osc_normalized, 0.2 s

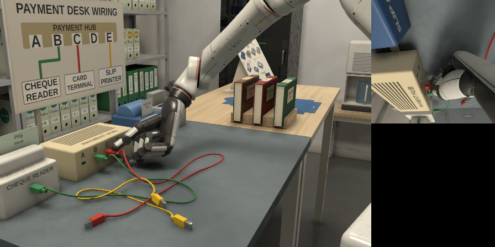R 743 198 917, 41 90 -16, -27 -5 -96, 0, tips 18 68 175, 23 93 178, 9 64 89, -14 61 79, -31 60 72. Base. Camera 21 728 1223, 65 -71 -27, -74 -68 0

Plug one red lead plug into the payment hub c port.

[-0.015, -0.008, -0.002, 0.000, 0.000, 0.000, 0.99, 0.000, 0.000, 0.000, 0.000, 0.000, 0.000, 0.000, 0.000, 0.000, 0.000, 0.000, 0.000, 0.000, 0.000, 0.000, 0.000, 0.000, 0.000]
